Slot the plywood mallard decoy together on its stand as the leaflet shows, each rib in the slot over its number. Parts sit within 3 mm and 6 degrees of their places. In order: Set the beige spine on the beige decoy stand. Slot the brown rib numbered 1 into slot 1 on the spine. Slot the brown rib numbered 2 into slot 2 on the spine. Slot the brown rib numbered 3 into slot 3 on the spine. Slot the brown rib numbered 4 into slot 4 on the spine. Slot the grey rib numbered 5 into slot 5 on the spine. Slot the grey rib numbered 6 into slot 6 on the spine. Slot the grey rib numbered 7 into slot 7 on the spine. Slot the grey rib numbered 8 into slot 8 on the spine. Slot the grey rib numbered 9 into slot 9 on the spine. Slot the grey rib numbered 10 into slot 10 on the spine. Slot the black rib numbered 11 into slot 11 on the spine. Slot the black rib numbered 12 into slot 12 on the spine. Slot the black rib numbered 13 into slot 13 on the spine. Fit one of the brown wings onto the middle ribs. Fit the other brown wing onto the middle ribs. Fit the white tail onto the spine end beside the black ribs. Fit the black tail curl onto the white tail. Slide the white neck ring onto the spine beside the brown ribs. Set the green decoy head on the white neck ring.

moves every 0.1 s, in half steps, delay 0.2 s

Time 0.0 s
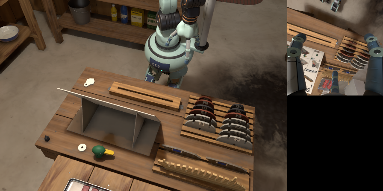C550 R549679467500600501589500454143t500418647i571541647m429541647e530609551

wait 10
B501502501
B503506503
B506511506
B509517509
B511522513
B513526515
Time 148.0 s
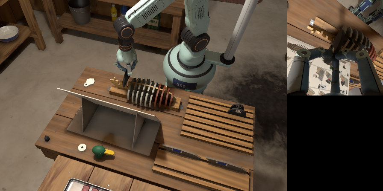C550 R485713461505600499595495471005t500486632i505506632m492506631e553613495

R500508500502500501500
R500516500504498500500
R500522500
R500526500
R500536500
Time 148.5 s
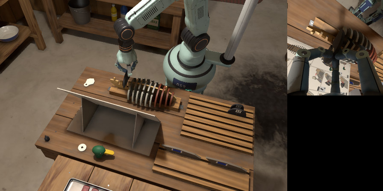C550 R485715461505600500596495471005t500486632i505506632m492506631e552613495

R500544500
R500546500
R500542500
R502534501
R500524500
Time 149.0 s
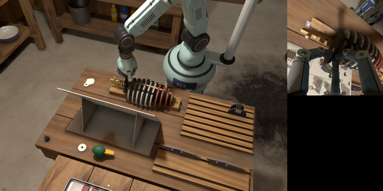C550 R485725461505600500596495472005t500486632i505506632m492506631e548615492

R500512500
hold
hold
hold
Rt500506497i493494494m506496496
Rt500502499i498498498m502498499
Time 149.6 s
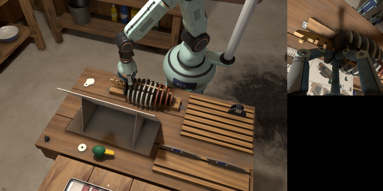C550 R485730461505600500596495472005t500486632i505506632m492506631e545616491

Rt500499500i501500500m499500500
Rt500497500i503502500m497502500
Rt500495500i504502500m495503500
hold
Rt500499500i507503500
Rt500502500i506502500m497501501
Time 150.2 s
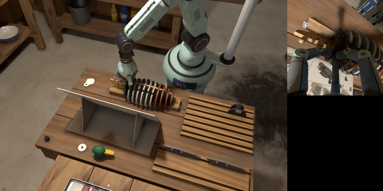C550 R485730461505600500596495472013t500482633i508507633m489508631e546616491

R500498500t500502500i505501500
R500482500m498500501
R506466499
R525460494
R549460486500502500500t500499500i501500500m499500501
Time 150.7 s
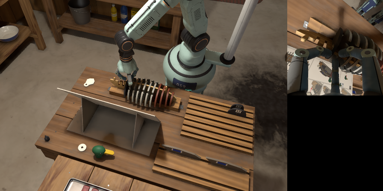C550 R485728461505600500596495472019t500482633i515509633m486509632e546616491

R579466477500512500500
R604472471500522500500m499500500
R616482467501530498500
R619488466501536498500
R621494466501542498500
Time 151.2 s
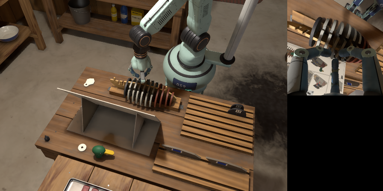C550 R505719456504600500592497461020t500482633i516509633m485509633e561611498

R621498466500546500500
R624500465500548500500
R624502465501550498500
R621506466501554498500
R621508466499554497500
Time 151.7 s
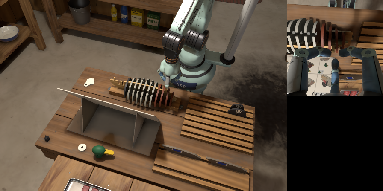C550 R538717447502600500569499427021t500482633i516509633m485509632e573608510

R621508466499554497500
R621510466499554497500
R622514464499552497500
R622516464499550497500
R621516466499548497500
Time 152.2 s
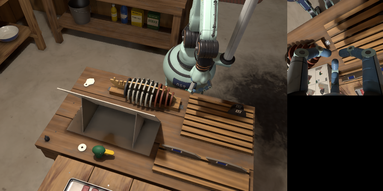C550 R570720438500600500525500403021t500482633i516509633m485509632e569608511

R623518467499546497500
R621520466498542499500
R621524466499536497500
R613528468499528497500
R598530472499520497500
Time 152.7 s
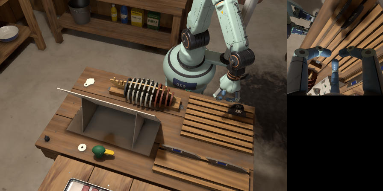C550 R603724430499600500483500401021t500482633i516509633m485509632e571611495

R568530482499510497500
R538526489
R516516494
hold
hold
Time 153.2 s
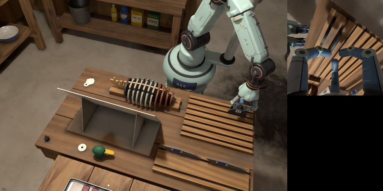C550 R622731425499600500471500404021t500482633i516509633m485509632e581616481

hold
R499520502
R498540503500502500500
R499544502
R500536500t500505500i495497500m504498500
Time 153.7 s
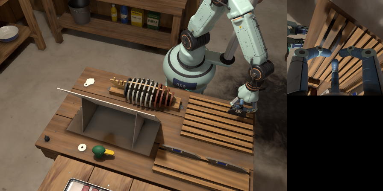C550 R622734425500600500471500404021t500482633i516509633m485509632e582616480

R500520500
Rt500505500m504498500
Rt500499500i499500500m504498500
Rt500501499i497498498m502498499
Rt500505496i493495494m505496495
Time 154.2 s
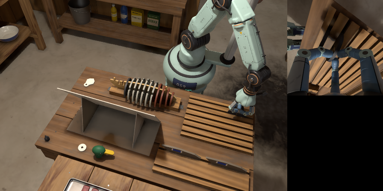C550 R622741425500600500470500405013t500486633i512507633m488507633e584619476

Rt500508495i490494492m508495492
Rm508495493
Rt500508496i494494496m506494496
Ri495494496
Rt500508495m504494497
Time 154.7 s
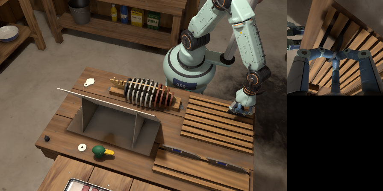C550 R622741425500600500470500405006t500486632i507506630m493506630e584619476

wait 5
R500496500t500509494i496493495m503493496
R500480500
R497464501
R482458498
R460456491
R427458484500496500500
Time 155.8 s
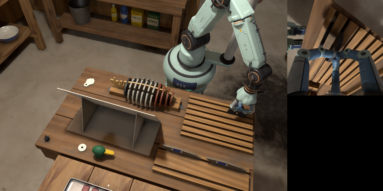C550 R621737425500600500470500405006t500486632i507506631m493506630e583617478

R400460482500490500500i496492496m502493497
R384466485500482500500
R377468488500474500500
R377470493502466501500
R376472497501462503500
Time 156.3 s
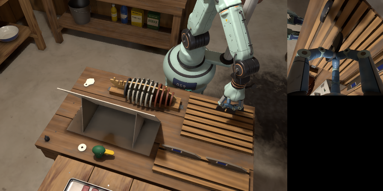C550 R600726421501600500478500403006t500486632i507506631m493506630e573613487

R376474501499460502500
R373474509499458502500
R374476515499456502500
R374478519499452502500t500509493i497492496m501492498
R377480526499452502500
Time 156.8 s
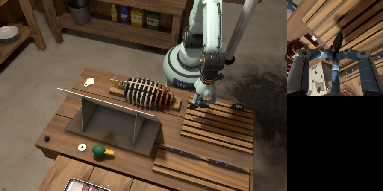C550 R567718421503600500512499401006t500486632i507506631m493506630e568611496

R375480532499452502500
R379482537498452503500
R380484542498450503500
R381486550501450503500
R384490556501454503500t500510492i498492496m500493498
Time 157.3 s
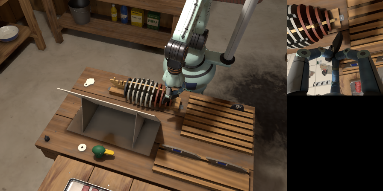C550 R534712428504600498554496416006t500486632i507506631m493506631e566610498

R388494561499456502500
R389496569499458502500
R393502574501460503500
R400508579501464503500
R410514578501470503500
